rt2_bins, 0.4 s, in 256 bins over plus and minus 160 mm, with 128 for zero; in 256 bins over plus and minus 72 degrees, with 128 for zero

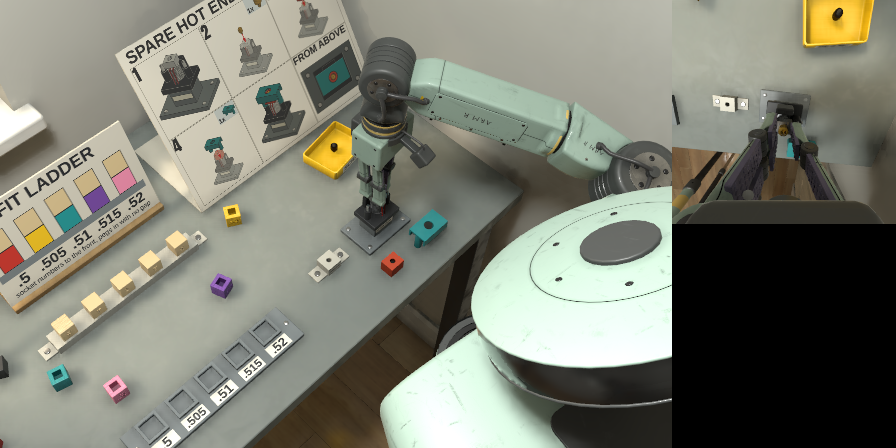R 608 -118 912, 0 1 -100, 30 -95 -1, 17. Base. Camera 8 360 1919, 47 -31 -82, -55 -83 0

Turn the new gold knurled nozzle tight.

0 128 128 128 128 128 42 255 128 128 128
